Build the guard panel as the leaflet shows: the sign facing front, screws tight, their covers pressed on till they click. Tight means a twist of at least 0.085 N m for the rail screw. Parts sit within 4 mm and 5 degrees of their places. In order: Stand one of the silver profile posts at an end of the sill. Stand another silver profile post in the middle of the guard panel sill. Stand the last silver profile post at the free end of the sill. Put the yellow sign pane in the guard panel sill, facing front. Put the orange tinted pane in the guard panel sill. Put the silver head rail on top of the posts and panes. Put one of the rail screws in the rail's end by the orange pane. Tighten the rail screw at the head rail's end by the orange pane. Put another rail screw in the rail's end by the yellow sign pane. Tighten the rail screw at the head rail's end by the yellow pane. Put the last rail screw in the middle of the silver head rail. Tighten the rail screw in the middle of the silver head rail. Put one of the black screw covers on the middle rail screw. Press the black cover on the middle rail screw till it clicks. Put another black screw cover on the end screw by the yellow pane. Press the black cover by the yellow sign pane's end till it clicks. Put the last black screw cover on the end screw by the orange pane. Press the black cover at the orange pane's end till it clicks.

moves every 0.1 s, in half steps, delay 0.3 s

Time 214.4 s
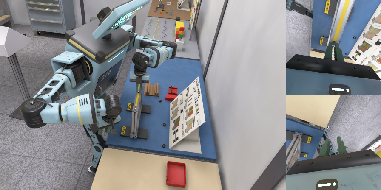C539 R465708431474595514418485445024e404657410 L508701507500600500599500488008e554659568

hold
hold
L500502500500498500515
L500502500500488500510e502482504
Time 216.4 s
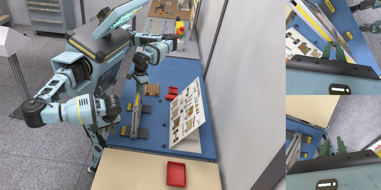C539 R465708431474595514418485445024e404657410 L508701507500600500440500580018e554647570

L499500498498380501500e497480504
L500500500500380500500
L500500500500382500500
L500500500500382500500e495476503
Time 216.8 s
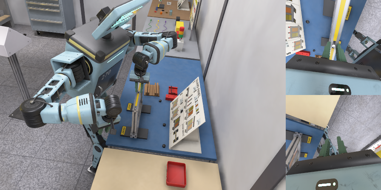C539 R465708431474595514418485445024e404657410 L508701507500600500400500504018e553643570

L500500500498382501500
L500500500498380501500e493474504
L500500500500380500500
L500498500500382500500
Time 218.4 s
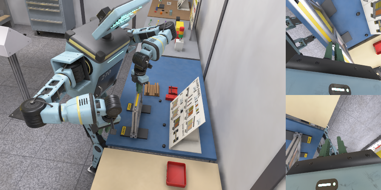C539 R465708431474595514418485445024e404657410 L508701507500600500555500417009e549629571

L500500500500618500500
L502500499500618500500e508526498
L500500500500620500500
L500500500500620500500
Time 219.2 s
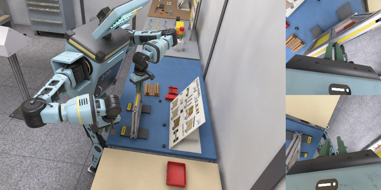C539 R465708431474595514418486445024e404657410 L508701507499600500416499446009e552639571

L500500500500620500500
L500500500500620500500
L500500500500614500500e501512497
L500500500500586500500
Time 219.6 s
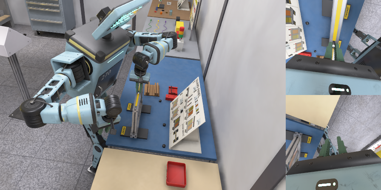C539 R465708431474595514418486445024e404657410 L508701507499600500405499531009e553644570

L500500500499554498500
L502500499500540500500
L502500499500538500500
L500500500500538500500
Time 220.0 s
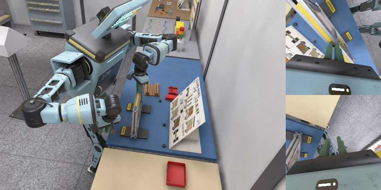C539 R465708431474595514418485445024e404657410 L508701507500600501450499587009e554647569

L500502500500540500500
L500502500500540500500
L500502500500538500500
L500502500500538500500
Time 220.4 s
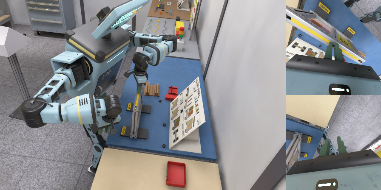C539 R465708431474595514418485445024e404657410 L508701507500600501477499597009e554648569

L500502500500538500500
L500502500500538500500e500498500
L502502499500540500500
L502502499500566500500
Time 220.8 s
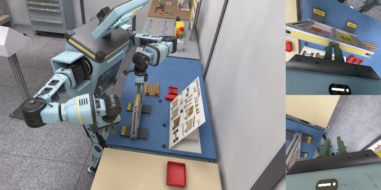C539 R465708431474595514418485445024e404657410 L508701507500600501506499600009e554650569

L502502499500596500500
L500502500500614500500e501510497
L500502500500618500500
L500502500500618500500
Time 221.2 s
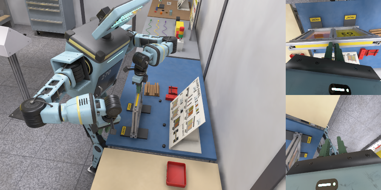C539 R465708431474595514418485445024e404657410 L508701507500600501548500588009e554651569

L502502499500618500500
L502502499500618500500e500508500
L502502499500616500500
L500502500499580498500
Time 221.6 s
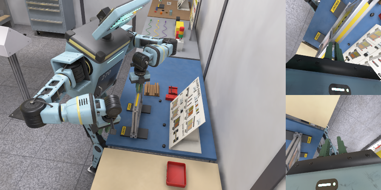C539 R465708431474595514418486445024e404657410 L508701507500600500598500519009e554654569

L500502500500534500500
hold
hold
L500502500500498500514
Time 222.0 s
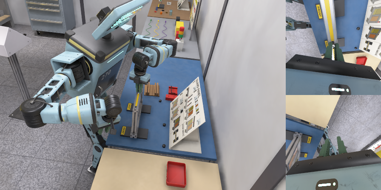C539 R465708431474595514418485445024e404657410 L508701507500600500588500453009e554656568

L500502500500488500509
L500500500500450500500
L499498498499410498500e500486500
L499498498499392498500
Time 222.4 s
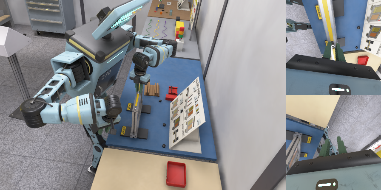C539 R465708431474595514418485445024e404657410 L508701507500600500588500452020e554656568

L500500500500388500500
L500500500500386500500e499488503
L500500500500386500500
L500500500500388500500
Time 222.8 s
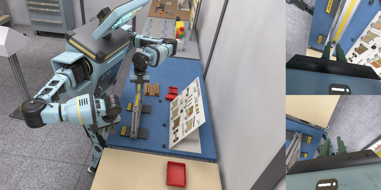C539 R465708431474595514418485445024e404658410 L508701507501600500599499516018e554654568

L500502500500388500500e501490502
L500500500500388500500
L500498500500388500500e499482503
L500498500500388500500
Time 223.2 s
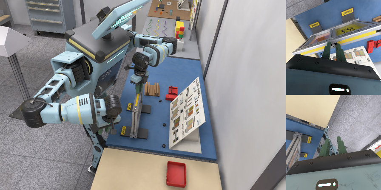C539 R465708431474595514418485445024e404657410 L508701507500600501553499585018e554652569

L500500500500388500500
L500502500500388500500e496482502
L500500500500388500500
L500498500500388500500
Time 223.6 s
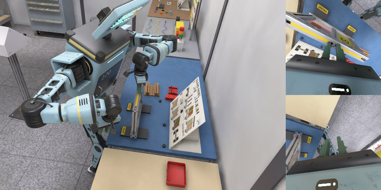C539 R465708431474595514418486445024e404657410 L508701507500600501472499596018e554649569

L500502500500388500500
L500500500500388500500e497480504
L498500501498388501500
L500498500500386500500
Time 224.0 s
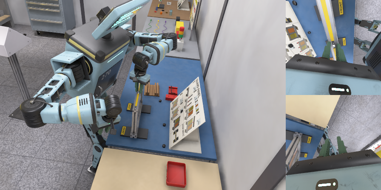C539 R465708431474595514418485445024e404657410 L508701507500600500410500543018e553645570

L500500500500388500500e496480502
L499500498500388500500
L499500498500388500500e494476501
L500498500500388500500
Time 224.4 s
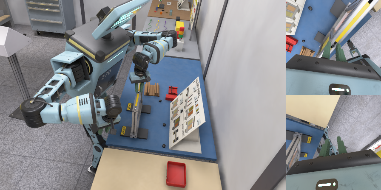C539 R465708431474595514418485445024e404657410 L508701507500600500408500461018e553642570

L500500500500388500500
L500500500500388500500e492474502
L500500500498388501500
L500500500498386501500
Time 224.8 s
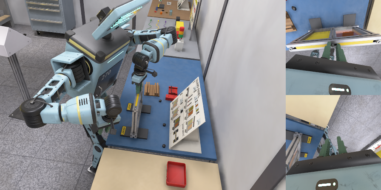C539 R465708431474595514418486445024e404657410 L508701507500600500467500405018e551636570

L500500500500396500500e488474499
L500500500500436500500
L500500500500476500500
hold
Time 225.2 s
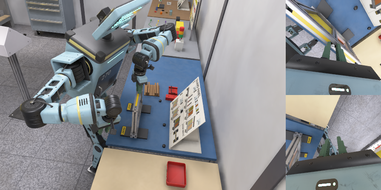C539 R465708431474595514418485445024e404658410 L508701507500600499549499413018e550631571

hold
L500498500500502500482
L500498500500510500500
L500500500500550500500
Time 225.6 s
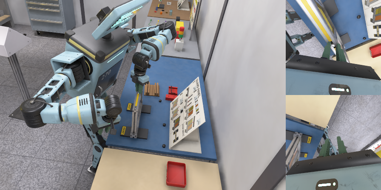C539 R465708431474595514418485445024e404657410 L508701507500600500565500424018e549629571

L500500500500590500500
L500500500500608500500e508522498
L502500499500612500500
L502500499499612498500
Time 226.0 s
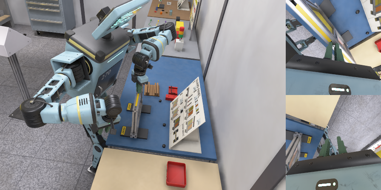C539 R465708431474595514418485445024e404657410 L508701507500600500543500410008e549630571

L500500500499612498500e505522497
L499500498500612500500
L499502498502612499500
L502502499500612500500e504516498
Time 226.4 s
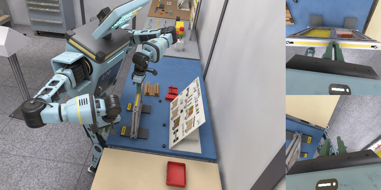C539 R465708431474595514418486445024e404658410 L508701507500600499462500407008e551636571

L502502499500612500500
L500502500499614498500
L500502500499612498500
L500502500501612497500
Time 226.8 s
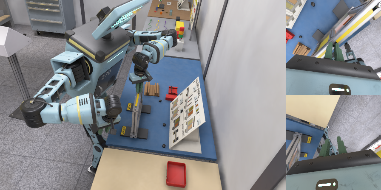C539 R465708431474595514418485445024e404657410 L508701507500600500406500466008e552640570

L502502499502606499500e499510494
L499502498500582500500
L500502500500554500500
L500502500499540498500
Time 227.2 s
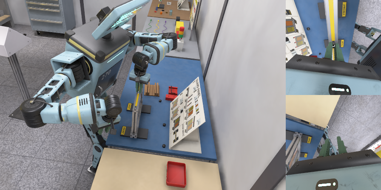C539 R465708431474595514418485445024e404657410 L508701507500600500412500548008e553645570

L500502500499536498500
L500502500500536500500
L502502499500538500500
L502502499500538500500
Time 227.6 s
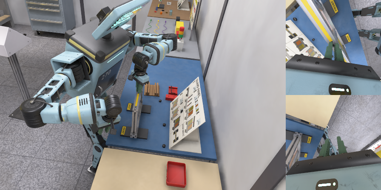C539 R465708431474595514418485445024e404657410 L508701507500600500439500579008e554646570

L500502500500536500500
L500502500500536500500
L500502500499536498500
L500502500499536498500
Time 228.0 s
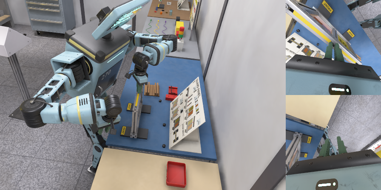C539 R465708431474595514418485445024e404657410 L508701507500600500463500593008e554648570

L500502500500538500500e499498498
L500502500500538500500
L500502500500536500500
L500502500502536499500
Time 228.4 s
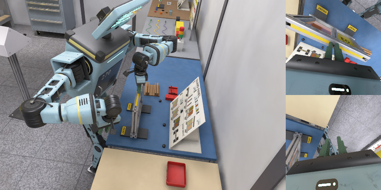C539 R465708431474595514418485445024e404657410 L508701507500600499490501600008e554649569

L500502500502536499500
L500502500500536500500
L500502500500542500500
L500502500500568500500
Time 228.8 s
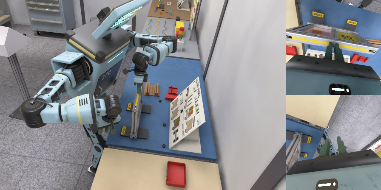C539 R465708431474595514418485445024e404657410 L508701507500600500518500598008e554650569

L500502500500596500500e500508500
L500502500500610500500
L500502500499608498500
L500502500499580498500
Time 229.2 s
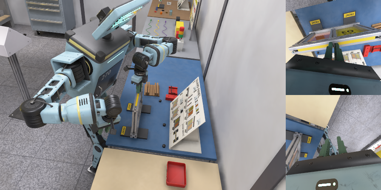C539 R465708431474595514418485445024e404657410 L508701507500600500558500581008e554652569

L502502499500554500500
L502502499502540499500
L500502500500536500500e500496500
L500502500500536500500
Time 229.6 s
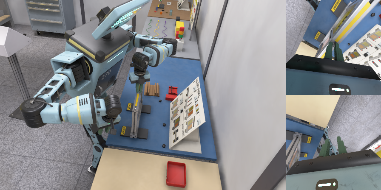C539 R465708431474595514418485445024e404657410 L508701507500600499596500526008e554654569

L500502500500542500500
L500502500500568500500
L500502500500588500500
L500502500500562500500
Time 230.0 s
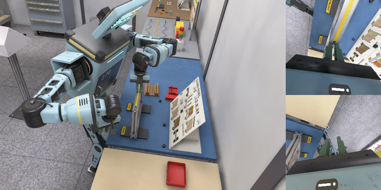C539 R465708431474595514418485445024e404657410 L508701507500600500600500498008e554654569

L502502499499524498500
hold
hold
L500502500500498500514
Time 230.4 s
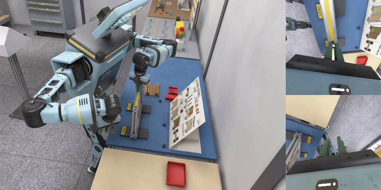C539 R465708431474595514418486445024e404657410 L508701507500600500588500452008e554656568

L500502500500488500510
L500502500500448500500e500490500
L500500500502404499500
L501498502503384501500
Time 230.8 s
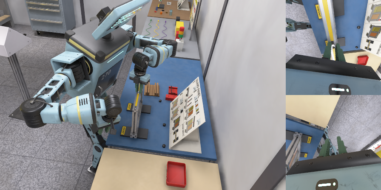C539 R465708431474595514418485445024e404657410 L508701507500600499588500453020e554656568

L500498500500382500500
L502500499500382500500e500484504
L500500500500382500500
L500500500500382500500
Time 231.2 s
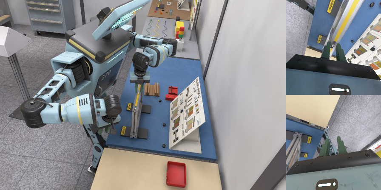C539 R465708431474595514418486445024e404657410 L508701507500600501598500521018e554654568

L500500500500382500500
L500500500500380500500e499482503
L500500500500382500500
L500500500500382500500
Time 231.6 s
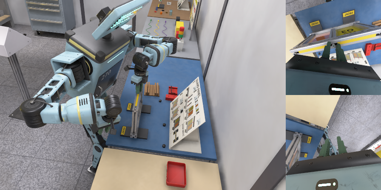C539 R465708431474595514418485445024e404657410 L508701507500600500546500589018e554652569

L500500500500380500500e496480502
L500500500500382500500
L500500500500382500500
L500502500500380500500
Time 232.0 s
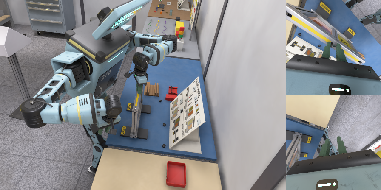C539 R465708431474595514418485445024e404657410 L508701507500600500459500591018e554648569

L500500500500380500500e496478502
L498498501498382501500
L500498500500382500500
L500500500500380500500e493476499
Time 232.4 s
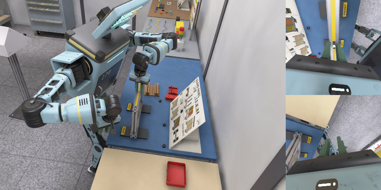C539 R465708431474595514418485445024e404657410 L508701507500600500403500525018e553645570

L500500500500380500500
L500500500498382501500
L500500500498382501500e494480501
L500500500500380500500
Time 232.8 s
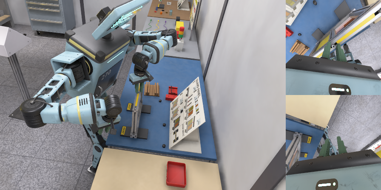C539 R465708431474595514418486445024e404657410 L508701507501600500419501441018e552640570

L500500500501382502500e488470499
L500500500500382500500
L500498500500390500500
L500500500500430500500
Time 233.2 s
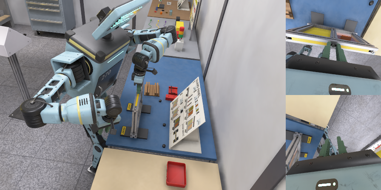C539 R465708431474595514418485445024e404657410 L508701507501600500495500400018e551635570

L500500500498474501500
hold
hold
L500500500500504500482
